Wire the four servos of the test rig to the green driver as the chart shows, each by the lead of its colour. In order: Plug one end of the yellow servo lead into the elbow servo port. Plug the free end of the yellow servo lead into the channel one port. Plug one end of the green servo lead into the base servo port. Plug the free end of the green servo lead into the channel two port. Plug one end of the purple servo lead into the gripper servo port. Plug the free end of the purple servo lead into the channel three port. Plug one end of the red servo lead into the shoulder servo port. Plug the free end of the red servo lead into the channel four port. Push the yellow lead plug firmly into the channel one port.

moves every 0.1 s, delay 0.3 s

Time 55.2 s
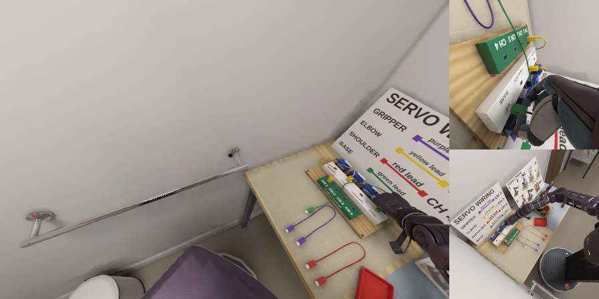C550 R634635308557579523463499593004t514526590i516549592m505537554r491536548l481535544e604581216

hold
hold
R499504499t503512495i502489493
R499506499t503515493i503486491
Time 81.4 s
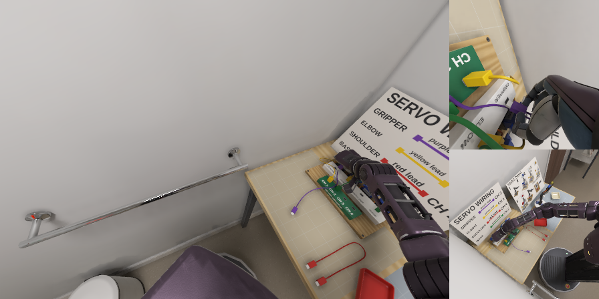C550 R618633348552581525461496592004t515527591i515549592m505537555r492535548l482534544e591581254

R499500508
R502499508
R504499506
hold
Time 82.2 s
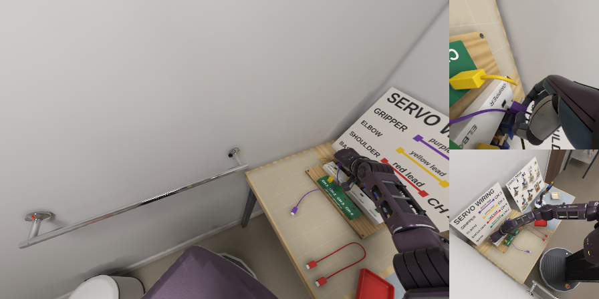C550 R619634352552581527461494592004t515527591i515549592m505537555r492535548l482534544e589581257

R500500498501501500500
R499501497
R498501498
R497501500
R497501502
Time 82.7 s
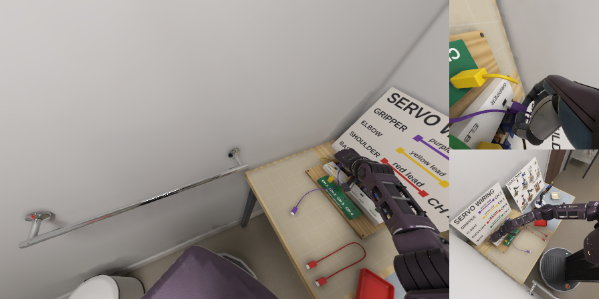C550 R619634351552581528462493592004t515527591i515549592m505537555r492535548l482534544e589582257

R498501502
R500501503
R501501502
R500501502
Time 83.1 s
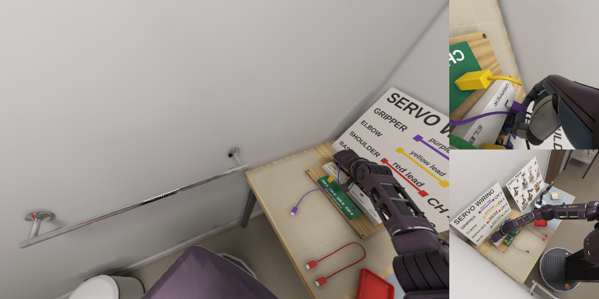C550 R619635351552581528462493592004t515527591i515549592m505537555r492535548l482534544e589582257

R499501500
hold
R499502499
R498503499r500500501l501500501
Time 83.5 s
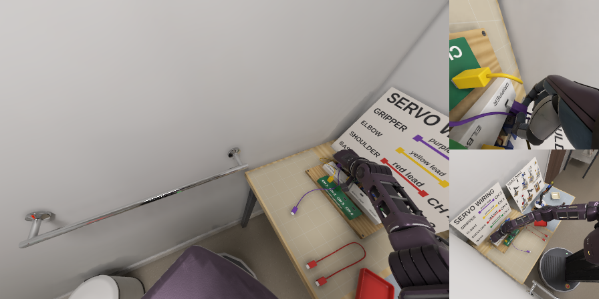C550 R619635352552581528462493592004t515527590i515549592m505537555r492535548l482534544e587582258

R496502498t500504498
R495501498t501505498i501495498r500501500e504499496
R494500498t501506498i501494497m500500499r500501499l500500499
R494500497i501493497r500501498
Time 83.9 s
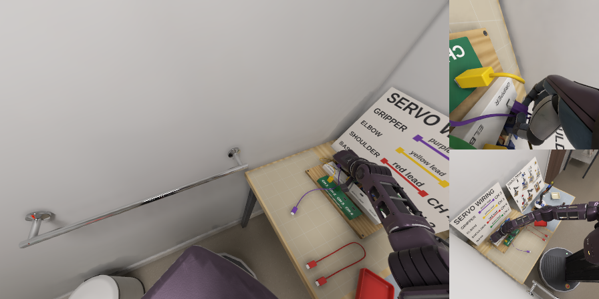C550 R619636352552581528462493592004t514527590i515549592m505537555r492535549l482534544e587582258

R493501497t502507497i501492496m500501498
R493502497t502508497l500501499
R493502497
R493502497
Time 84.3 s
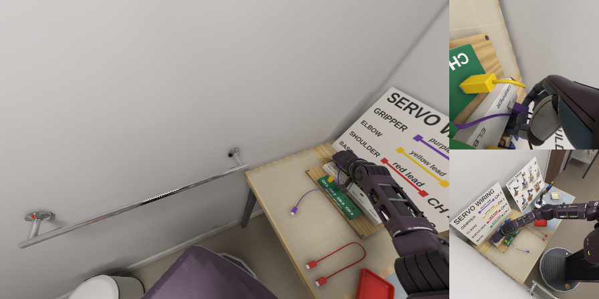C550 R618635351552581528462493592004t513527590i515549592m505537554r492536548l482534544e589582256

R495503498
hold
R498502499
hold
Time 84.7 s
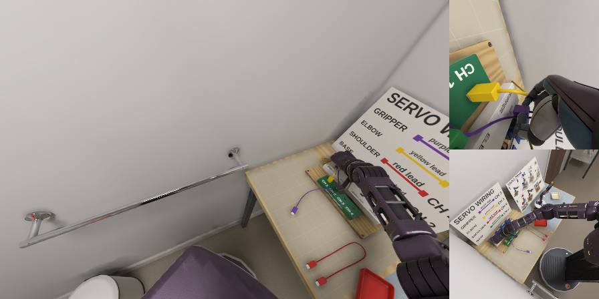C550 R615635350552581528462493592004t513527590i515549592m505538553r492536547l482535543e590583254

hold
R498504499t503512494i503488493
R498506499t503515493i503485491
R497507499t503515492
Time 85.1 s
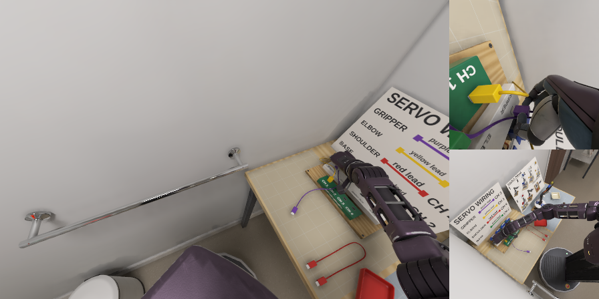C550 R615635350552581528462492592004t513527590i515549592m505538553r492536547l482535543e590583254

R498508499
R499509499
R499509499
R499508499
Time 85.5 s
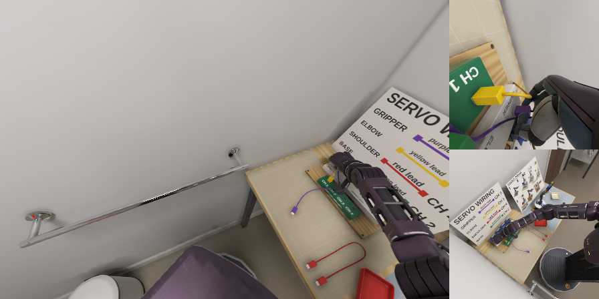C550 R615636350552581528462492592004t512528590i516550592m505538553r492536547l482535543e590584254

hold
hold
R499502499
R498499500
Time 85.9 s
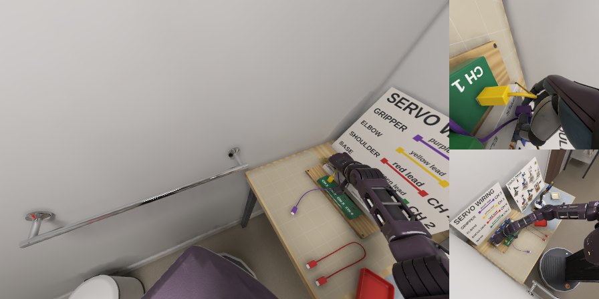C550 R615637350552581528462492592004t512528589i516550592m505538553r492536547l482535543e589584255

R499497500
R499496500
Rt504514493i502486491r500500499
R498497500t503512494i502487492
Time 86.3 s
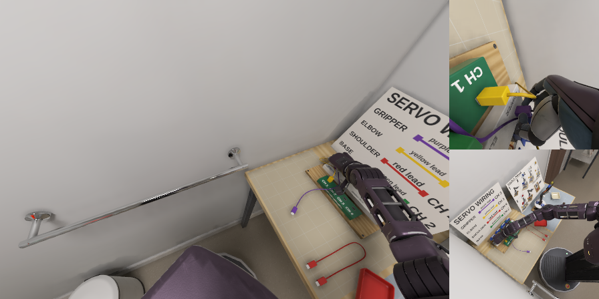C550 R615637350552581528462493592004t512528590i516549592m505538553r492536547l482535543e589584254

Rt503514493i502486491
Rt503516492i503485490
Ri503484490
hold
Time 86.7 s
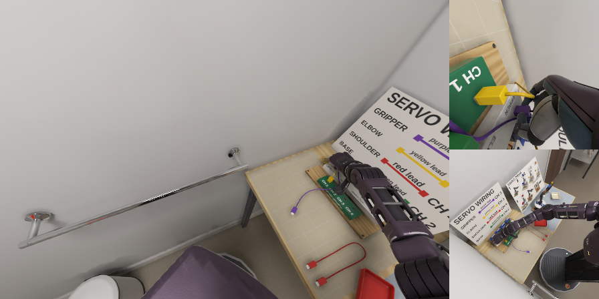C550 R615637350552581528462493592004t513527590i515549592m505538553r492536547l482535543e589584254

Rt503515492i503486491m500499501r500500501
Rt502509496i501493495m500499504r500499503l500500502
Rt501501499i500502498m500498507r500498507l501497504
Rt501498500i499505499m500500505r500499504l501498506
